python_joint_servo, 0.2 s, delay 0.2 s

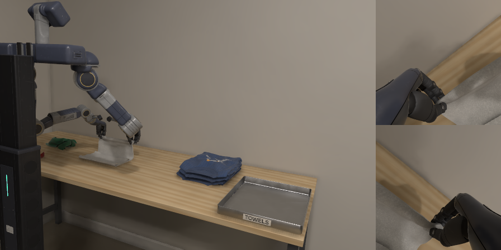R joints 39 43 -88 83 4 -55 57, 582 -114 115, 19 0 -98, 98 2 19, 1, tips 16 35 125, 22 52 126, 4 50 125, -13 47 122, -28 49 110. L joints 14 18 -32 84 -7 -54 21, 581 124 114, 18 0 -98, -98 2 -18, 2, tips 16 -35 124, 21 -53 126, 4 -52 126, -12 -47 122, -28 -49 109. Torso joints 722. Base. Camera -1011 -1243 607, 89 42 -19, 43 -90 5
right.servo_j([0.678, 0.749, -1.535, 1.454, 0.066, -0.958, 1.003])
right.gripper.move(0.001)
right.move_thumb(0.016, 0.035, 0.125)
right.move_index(0.022, 0.052, 0.126)
right.move_middle(0.004, 0.050, 0.125)
right.move_ring(-0.013, 0.047, 0.122)
right.move_little(-0.028, 0.049, 0.110)
left.servo_j([0.236, 0.313, -0.557, 1.462, -0.115, -0.937, 0.373])
left.gripper.move(0.002)
left.move_thumb(0.016, -0.035, 0.124)
left.move_index(0.021, -0.053, 0.126)
left.move_middle(0.004, -0.052, 0.126)
left.move_ring(-0.012, -0.047, 0.122)
left.move_little(-0.028, -0.049, 0.109)
torso.move(0.722)
base.move(0.000, 0.000, 0.000)

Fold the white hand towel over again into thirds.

right.servo_j([0.865, 0.644, -1.683, 1.627, -0.119, -0.977, 1.055])
right.gripper.move(0.000)
right.move_thumb(0.016, 0.049, 0.121)
right.move_index(0.020, 0.043, 0.123)
right.move_middle(0.005, 0.046, 0.124)
right.move_ring(-0.013, 0.048, 0.122)
left.servo_j([0.284, 0.121, -0.558, 1.639, -0.206, -0.869, 0.339])
left.gripper.move(0.000)
left.move_thumb(0.016, -0.047, 0.121)
left.move_index(0.020, -0.045, 0.123)
left.move_middle(0.004, -0.048, 0.124)
left.move_little(-0.028, -0.050, 0.109)
